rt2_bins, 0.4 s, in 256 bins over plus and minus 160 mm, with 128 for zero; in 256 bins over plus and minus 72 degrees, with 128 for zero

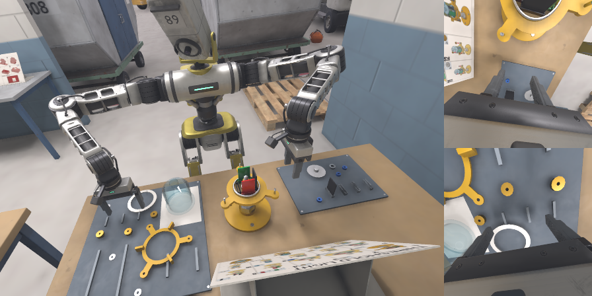R 395 -358 51, 9 1 -100, 1 -100 -1, 110. L 466 226 175, 0 -1 -100, -100 0 0, 54. Base. Camera 928 -24 676, -78 6 -63, 16 98 -10

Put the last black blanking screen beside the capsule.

0 128 128 128 128 128 128 0 128 192 99 129 128 128 130 128 128 128
